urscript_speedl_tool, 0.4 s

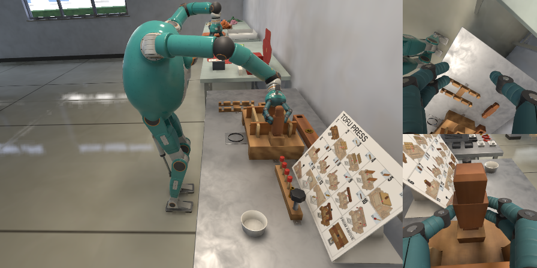R 299 496 934, -8 46 -88, -100 -3 8, 38, tips 0 -27 145, 12 29 146, -12 28 146. L 84 350 1750, 0 100 0, 88 0 48, 60, tips 0 39 146, 12 -38 147, -12 -38 147. Base. Camera 1418, -2 51 86, 100 5 0

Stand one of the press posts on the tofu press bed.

speedl(in_tool([-0.022, -0.001, 0.012, 0.00, 0.00, 0.00]), a=5) # right
rq_move(208) # right
set_thumb([0.000, 0.000, 0.000]) # right
set_index([0.000, 0.000, 0.000]) # right
set_middle([0.000, 0.000, 0.000]) # right
speedl(in_tool([0.000, 0.000, 0.000, 0.00, 0.00, 0.00]), a=5) # left
rq_move(132) # left
set_thumb([0.000, 0.000, 0.000]) # left
set_index([0.000, 0.000, 0.000]) # left
set_middle([0.000, 0.000, 0.000]) # left
set_base([0.000, 0.000, 0.000])
